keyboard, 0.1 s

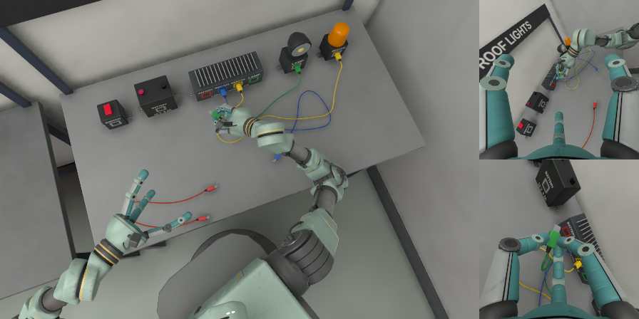R -49 983 417, -64 57 52, 51 -20 84, 8, tips 0 -26 146, 5 1 147, -5 2 147. L -178 767 109, 59 20 78, 80 1 -60, 142, tips 0 82 147, 71 -41 147, -71 -41 147. Base. Camera 1129, 2 97 25, 100 -2 0

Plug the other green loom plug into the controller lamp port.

R> d18 f4 w10 k1 e4 z20
